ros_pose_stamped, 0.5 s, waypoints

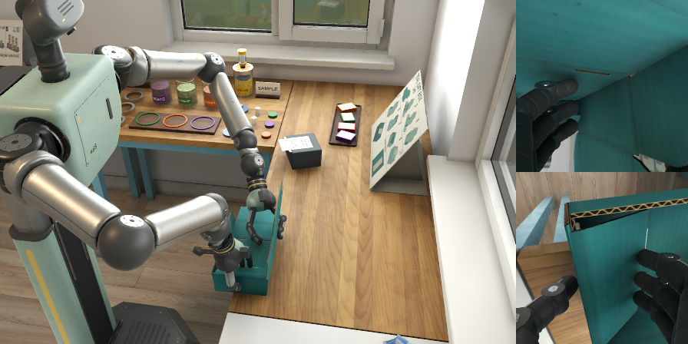R 494 -93 850, 17 21 -96, -2 98 21, 54, tips 0 -33 145, 23 41 147, 0 39 146, -23 39 147. L 548 84 837, 33 -74 -59, 93 37 6, 46, tips 0 33 145, 23 -31 147, 0 -31 146, -23 -31 146. Base. Camera 742 -1016 1913, -16 79 -60, 98 17 -3
right_pose: {position: {x: 0.4939, y: -0.0934, z: 0.8505}, orientation: {x: -0.001, y: 0.991, z: 0.107, w: 0.085}}
right_gripper: {position: 0.0541}
right_thumb: {thumb_x: 0.0000, thumb_y: -0.0328, thumb_z: 0.1451}
right_index: {index_x: 0.0230, index_y: 0.0412, index_z: 0.1467}
right_middle: {middle_x: 0.0000, middle_y: 0.0390, middle_z: 0.1463}
right_ring: {ring_x: -0.0230, ring_y: 0.0386, ring_z: 0.1465}
left_pose: {position: {x: 0.5484, y: 0.0839, z: 0.8375}, orientation: {x: 0.513, y: 0.728, z: -0.232, w: 0.391}}
left_gripper: {position: 0.0459}
left_thumb: {thumb_x: 0.0000, thumb_y: 0.0326, thumb_z: 0.1450}
left_index: {index_x: 0.0230, index_y: -0.0313, index_z: 0.1466}
left_middle: {middle_x: 0.0000, middle_y: -0.0310, middle_z: 0.1464}
left_ring: {ring_x: -0.0230, ring_y: -0.0310, ring_z: 0.1465}
base: {forward: 0.0000, left: 0.0000, turn_left: 0.000}

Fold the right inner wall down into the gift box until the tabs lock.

right_pose: {position: {x: 0.4946, y: -0.0969, z: 0.8425}, orientation: {x: -0.005, y: 0.998, z: -0.030, w: 0.050}}
right_gripper: {position: 0.0459}
right_thumb: {thumb_x: 0.0000, thumb_y: -0.0239, thumb_z: 0.1451}
right_index: {index_x: 0.0230, index_y: 0.0405, index_z: 0.1471}
right_middle: {middle_x: 0.0000, middle_y: 0.0391, middle_z: 0.1468}
right_ring: {ring_x: -0.0230, ring_y: 0.0386, ring_z: 0.1468}
left_pose: {position: {x: 0.5455, y: 0.0847, z: 0.8201}, orientation: {x: 0.515, y: 0.730, z: -0.223, w: 0.391}}
left_gripper: {position: 0.0442}
left_thumb: {thumb_x: 0.0000, thumb_y: 0.0308, thumb_z: 0.1441}
left_index: {index_x: 0.0230, index_y: -0.0380, index_z: 0.1491}
left_middle: {middle_x: 0.0000, middle_y: -0.0313, middle_z: 0.1465}
left_ring: {ring_x: -0.0230, ring_y: -0.0313, ring_z: 0.1465}
base: {forward: 0.0000, left: -0.0001, turn_left: 0.000}
